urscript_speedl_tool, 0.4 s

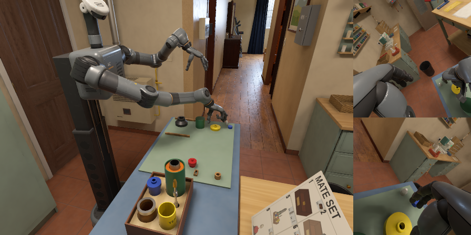R 232 592 1086, 0 100 -1, 97 0 23, 79, tips 17 -1 123, 28 94 125, 6 95 125, -13 40 67. L 115 287 1219, 0 100 0, -99 0 11, 96, tips 17 13 122, 29 -106 123, 6 -107 125, -18 -107 121. Base. Camera 663, -2 46 89, 100 4 0

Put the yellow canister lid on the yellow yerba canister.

speedl(in_tool([-0.002, -0.001, 0.025, -0.02, 0.02, 0.00]), a=5) # right
rq_move(44) # right
set_thumb([0.000, 0.000, 0.000]) # right
set_index([0.000, 0.000, 0.000]) # right
set_middle([0.000, 0.000, 0.000]) # right
set_ring([0.000, 0.000, 0.000]) # right
speedl(in_tool([0.000, 0.000, 0.000, 0.00, 0.00, 0.00]), a=5) # left
rq_move(0) # left
set_thumb([0.000, 0.000, 0.000]) # left
set_index([0.000, 0.000, 0.000]) # left
set_middle([0.000, 0.000, 0.000]) # left
set_ring([0.000, 0.000, 0.000]) # left
set_base([0.000, 0.000, 0.000])
